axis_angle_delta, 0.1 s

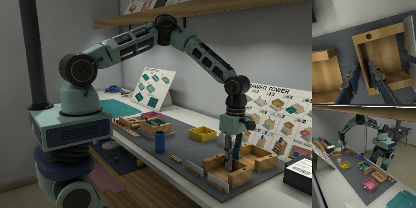R 465 -313 40, 0 0 -100, -100 -1 0, 26. Base. Camera -213 -849 466, 53 81 -24, 83 -55 -1

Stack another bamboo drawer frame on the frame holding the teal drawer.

position: 0.0 0.0 0.0; gripper: 0.0
base: 0.0 0.0 0.0
